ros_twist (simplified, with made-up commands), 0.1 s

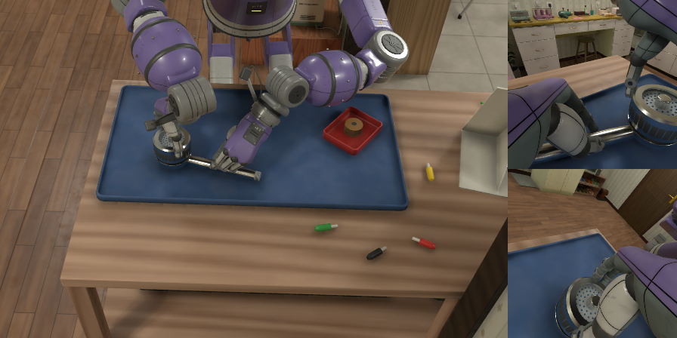R 554 -234 74, 0 0 -100, -94 -35 0, 71, tips 16 5 125, 21 91 125, 4 91 125, -13 85 122. L 589 -142 35, -19 -52 -83, -94 35 -1, 2, tips 16 -34 125, 16 -58 125, 6 -44 65, -10 -42 58. Base. Camera 1457 -175 998, -66 9 -75, 10 99 3

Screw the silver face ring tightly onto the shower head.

right_twist: {linear: {x: 0.000, y: 0.000, z: 0.000}, angular: {x: 0.04, y: 0.03, z: -1.90}}
right_gripper: {position: 0.056}
right_thumb: {thumb_x: 0.000, thumb_y: 0.000, thumb_z: 0.000}
right_index: {index_x: 0.000, index_y: 0.000, index_z: 0.000}
right_middle: {middle_x: 0.000, middle_y: 0.000, middle_z: 0.000}
right_ring: {ring_x: 0.000, ring_y: 0.000, ring_z: 0.000}
left_twist: {linear: {x: 0.000, y: 0.000, z: 0.000}, angular: {x: 0.00, y: 0.00, z: 0.00}}
left_gripper: {position: 0.000}
left_thumb: {thumb_x: 0.000, thumb_y: 0.000, thumb_z: 0.000}
left_index: {index_x: 0.000, index_y: 0.000, index_z: 0.000}
left_middle: {middle_x: 0.000, middle_y: 0.000, middle_z: 0.000}
left_ring: {ring_x: 0.000, ring_y: 0.000, ring_z: 0.000}
cmd_vel: {linear: {x: 0.000, y: 0.000}, angular: {z: 0.00}}
